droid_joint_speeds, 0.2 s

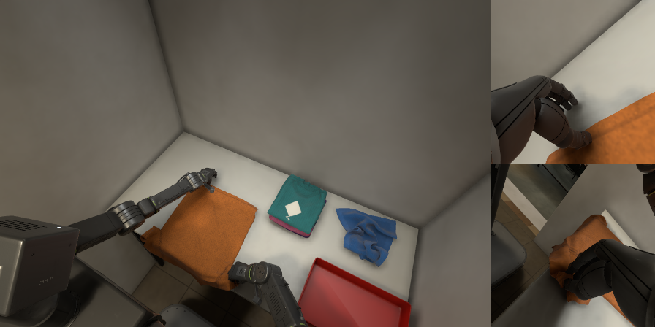R joints 36 54 -74 100 97 -48 -76, 357 -159 23, -1 7 -100, -18 98 7, 0, tips 13 36 103, 18 48 105, 3 49 105, -11 45 102, -23 47 92. L joints 42 6 -30 40 -5 -37 42, 694 182 19, 17 3 -99, -97 -17 -17, 45, tips 13 -10 105, 18 -67 105, 3 -68 106, -11 -68 102, -23 -70 92. Torso joints 820. Base. Camera 146 -329 1069, 54 31 -78, 49 -87 -1

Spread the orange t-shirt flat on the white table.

[-0.01, 0.01, 0.00, 0.01, 0.00, 0.00, -0.01, 0.81, 0.000, -0.032, 0.007, 0.004, 0.019, 0.008, -0.002, 0.011, 0.002, 0.000, 0.012, 0.000, 0.004, 0.011, 0.000, 0.00, 0.00, 0.00, 0.01, 0.00, 0.00, 0.00, 0.43, 0.000, 0.000, 0.000, 0.000, 0.000, 0.000, 0.000, 0.000, 0.000, 0.000, 0.000, 0.000, 0.000, 0.000, 0.000, 0.000, 0.000, 0.000, 0.00]
